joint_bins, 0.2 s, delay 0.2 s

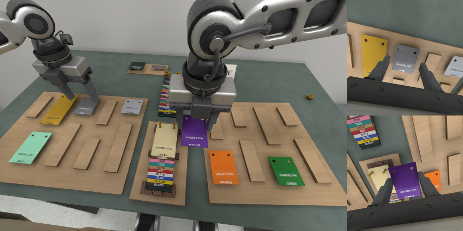R joints 110 19 -102 117 -76 78 -87, 322 -19 87, 0 -1 -100, 2 -100 1, 57. L joints 78 67 -75 108 87 -95 40, 413 320 52, 0 0 -100, 1 -100 0, 66. Torso joints 358. Base. Head 6 52. Camera 115 8 375, 62 7 -78, 11 -99 0

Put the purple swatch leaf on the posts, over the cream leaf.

127 113 129 120 128 127 137 121 128 128 128 128 128 128 128 154 128 128 128 128 128 128
